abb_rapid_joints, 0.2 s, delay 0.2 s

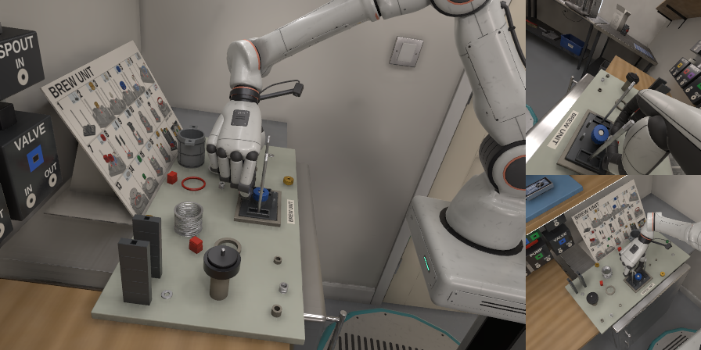R joints 9 31 94 14 88 -141, 580 53 899, -10 4 -99, -2 100 4, 0, tips 24 51 155, 26 80 157, 10 63 89, -14 60 80, -31 60 72. Torso joints 478. Base. Camera 497 716 1342, 7 -86 -51, -98 -15 12
MoveAbsJ [8.9,30.9,93.5,13.6,87.7,-141.4], vmax, fine, tool0;
g_MoveTo 0.0;
Set_thumb [24.4,50.5,154.6];
Set_index [25.8,79.7,156.8];
Set_middle [9.5,63.5,89.1];
Set_ring [-14.3,59.8,79.6];
Set_little [-31.2,59.6,72.3];
Set_torso [478.2];
Set_base [0.0,0.0,0.0];

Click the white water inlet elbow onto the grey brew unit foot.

MoveAbsJ [9.0,31.8,94.0,14.2,86.5,-141.8], vmax, fine, tool0;
Set_thumb [28.2,77.5,139.3];
Set_index [31.9,55.0,139.8];
Set_middle [9.5,63.0,89.2];
Set_ring [-14.6,59.6,79.4];
Set_little [-30.3,58.7,72.9];
Set_base [0.0,-0.1,0.0];
